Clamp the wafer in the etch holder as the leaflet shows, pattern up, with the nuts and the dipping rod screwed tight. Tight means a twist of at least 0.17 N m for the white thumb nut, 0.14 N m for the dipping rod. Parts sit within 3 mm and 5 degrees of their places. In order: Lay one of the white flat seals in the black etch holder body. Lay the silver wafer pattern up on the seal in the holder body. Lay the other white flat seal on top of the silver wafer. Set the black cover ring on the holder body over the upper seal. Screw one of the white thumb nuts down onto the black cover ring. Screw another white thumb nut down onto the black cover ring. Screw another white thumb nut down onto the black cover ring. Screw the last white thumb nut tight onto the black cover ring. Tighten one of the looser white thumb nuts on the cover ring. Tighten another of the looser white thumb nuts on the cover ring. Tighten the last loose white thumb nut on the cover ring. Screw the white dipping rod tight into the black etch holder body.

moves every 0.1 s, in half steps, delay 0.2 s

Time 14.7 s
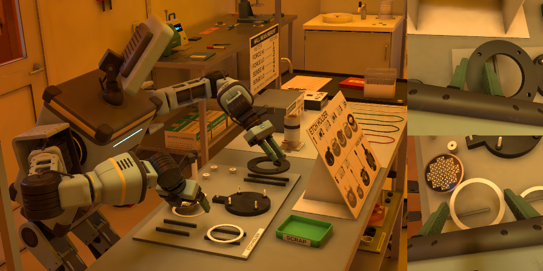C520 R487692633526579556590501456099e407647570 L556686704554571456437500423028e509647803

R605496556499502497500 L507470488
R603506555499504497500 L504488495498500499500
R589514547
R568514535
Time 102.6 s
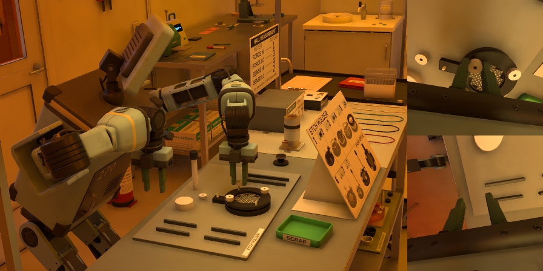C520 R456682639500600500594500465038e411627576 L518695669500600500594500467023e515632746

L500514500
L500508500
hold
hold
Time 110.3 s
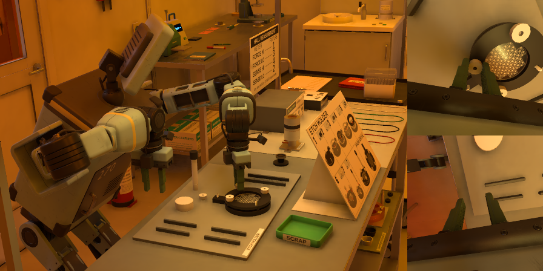C520 R456682639500600500594500465038e411627576 L518697669500600500510500400023e517637746

L499500502500618500500
L499500502501618498500e501504503
L500500500501616498500
L500500500500618500500
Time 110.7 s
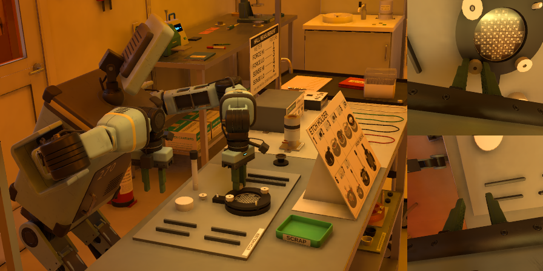C520 R456682639500600500594500465038e411627576 L518697669500600500429500430023e517641746

L500500500500618500500
L502500501500618500500
L502500501500618500500
L502500501498618499500
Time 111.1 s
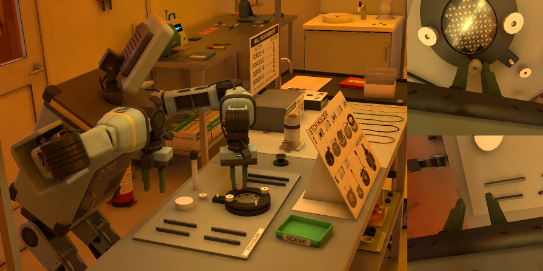C520 R456682639500600500594500465038e411627576 L518697669500600500403500522023e518644746

L500500500499618497500e501502503
L500500500499618497500
L500500500501618498500
L500500500501618498500
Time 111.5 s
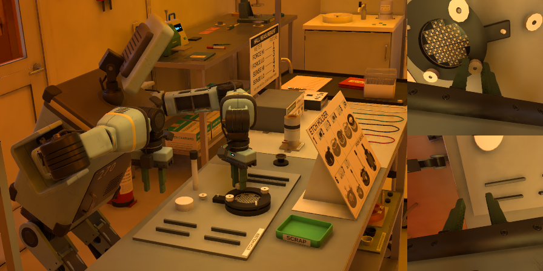C520 R456683639500600500594500465038e411627576 L518697669500600500446500584023e518645746

L500500500500618500500
L500500500500618500500
L501500498500618500500e500504500
L501500498499618497500
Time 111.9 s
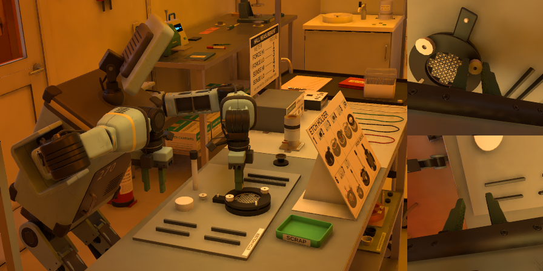C520 R456682639500600500594500465038e411627576 L518697669500600500542500591023e518648746

L501500498499618497500
L501500498500610500500
L501500498500568500500
L500500500500524500500
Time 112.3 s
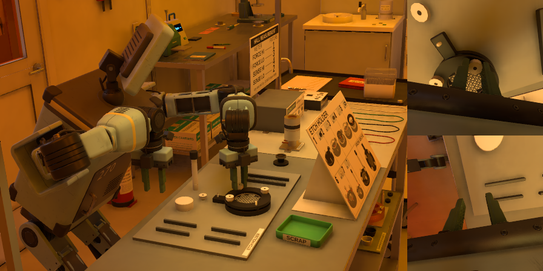C520 R456682639500600500594500465038e411627576 L519697669500600500593500536023e519649746

hold
hold
L501500498500500500510
hold
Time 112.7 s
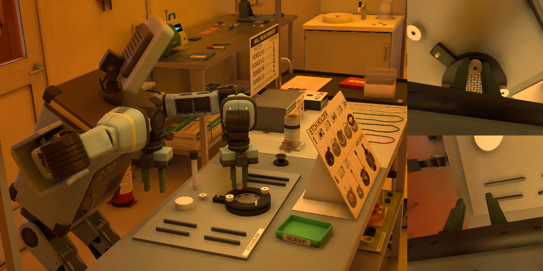C520 R456682639500600500594500465038e411627576 L519697669500600500599500516023e519649746

hold
hold
L499500502500492500500
L499500502500452500500e499488502
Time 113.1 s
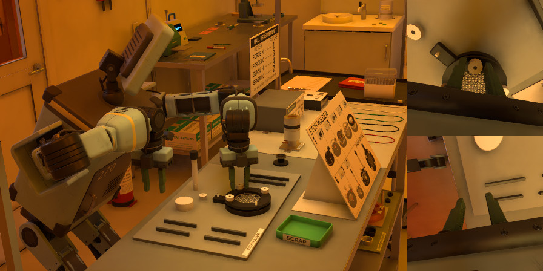C520 R456682639500600500594500465038e411627576 L519697669500600500599500516033e519649746

L500500500500408500500
L500500500500386500500
L500500500499384502500
L500498500499382502500
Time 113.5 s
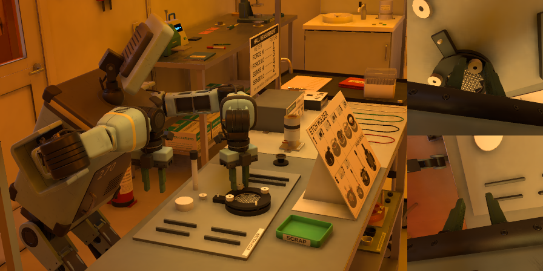C520 R456682639500600500594500465038e411627576 L519698669500600500574500567033e518648746

L500500500500382500500
L500500500500382500500e499490497
L498500499499384502500
L500500500499384502500
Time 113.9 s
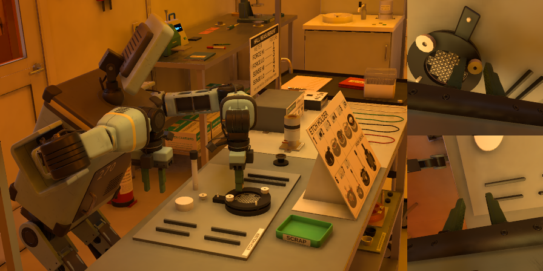C520 R456682639500600500594500465038e411627576 L519697669500600500494500600033e518647746

L499500502500384500500
L500500500500384500500e499486502
L500500500499382502500
L500500500499382502500
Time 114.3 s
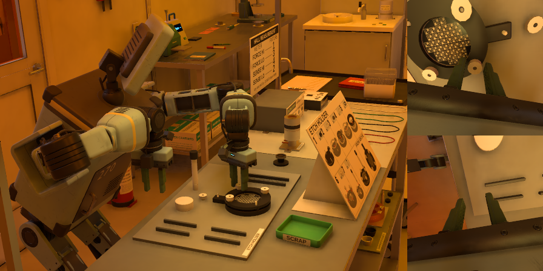C520 R456682639500600500594500465038e411627576 L518697669500600500419500559033e518645746

L500500500500382500500
L500500500500384500500e497486501
L498500499499384502500
L498500499499384502500
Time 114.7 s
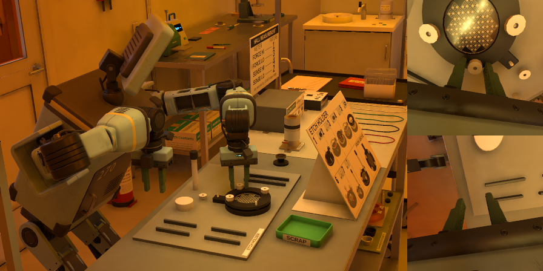C520 R456682639500600500594500465038e411627576 L518697669500600500403500475033e518643746

L500500500502384501500
L500500500502382501500e496482500
L500500500500382500500
L500498500500382500500
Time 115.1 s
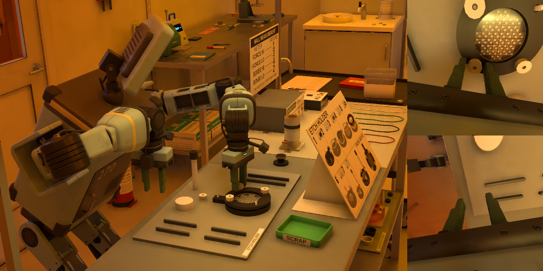C520 R456682639500600500594500465038e411627576 L518698669500600500448500414033e517641746

L500498500499384502500
L501500498499384502500
L500502500500384500500
L500500500500382500500e494480498
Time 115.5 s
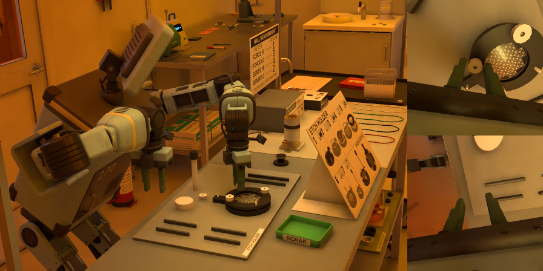C520 R456682639500600500594500465038e411627576 L518697669500600500544500410033e517637746

L500500500500390500487
L500500500500432500500
L500500500
hold
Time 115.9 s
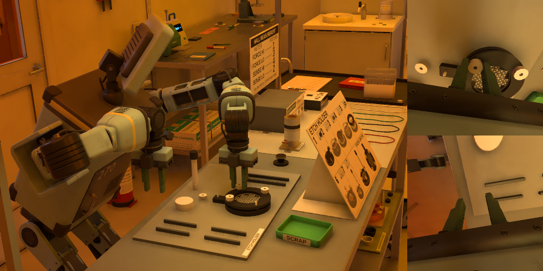C520 R456682639500600500594500465038e411627576 L519697669501600500593499463024e516634746

L500500500499508502494
L500500500500550500500
L500500500500594500500
L500500500500612500500
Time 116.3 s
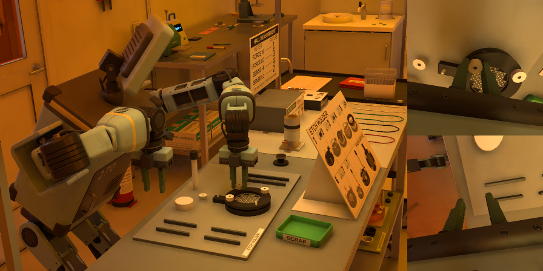C520 R456682639500600500594500465038e411627576 L518697669500600500586500450023e516635746

L500500500500616500500
L500500500501618498500e502508501
L500500500499618497500
L500500500498616499500
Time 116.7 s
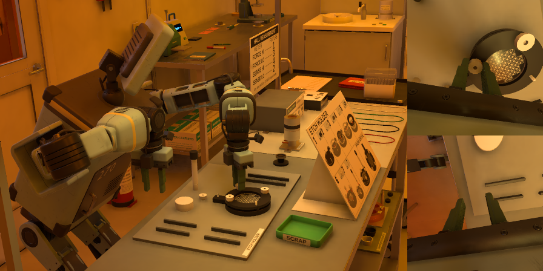C520 R456682639500600500594500465038e411627576 L518697669500600500518500402023e517638746

L500500500500616500500
L501500498500618500500
L501500498500618500500e501506503
L501500498498618499500
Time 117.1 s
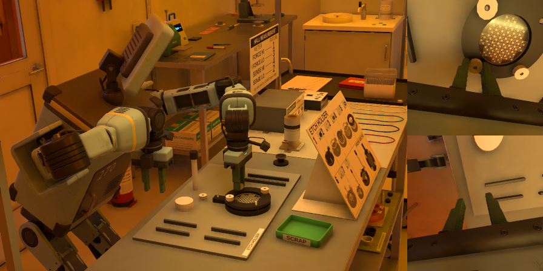C520 R456682639500600500594500465038e411627576 L518697669500600500435500424023e518641746

L501500498498618499500
L500500500499618497500
L499500497499618497500
L498500499500616500500
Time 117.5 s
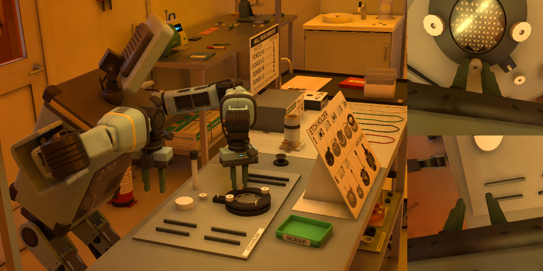C520 R456682639500600500594500465038e411627576 L519697669500600500400500492023e518643746

L498500499500618500500
L500500500501618498500e500500500
L498500499501618498500
L498500499501618498500
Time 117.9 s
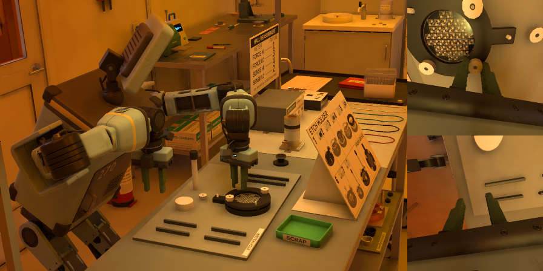C520 R456682639500600500594500465038e411627576 L519698669500600500439500579023e518645746

L498500499500618500500
L500500500500618500500
L500500500500616500500
L500500500500616500500
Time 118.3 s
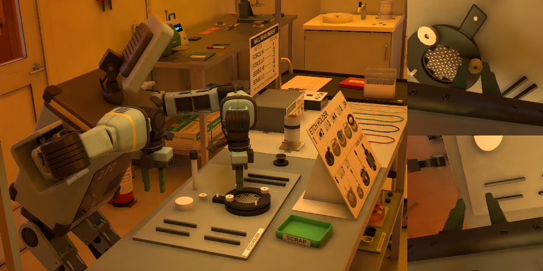C520 R456682639500600500594500465038e411627576 L519698669500600500523500597023e518647746

L499500502500618500500e500500500
L499500502498618499500
L499500502499610497500
L500500500501568498500
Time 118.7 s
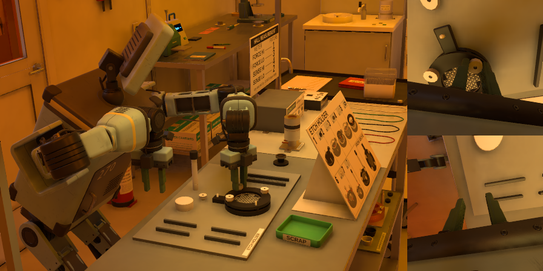C520 R456682638500600500594500465038e411627576 L518698669500600500590500543023e518648746

hold
hold
L501500503500500500500
hold
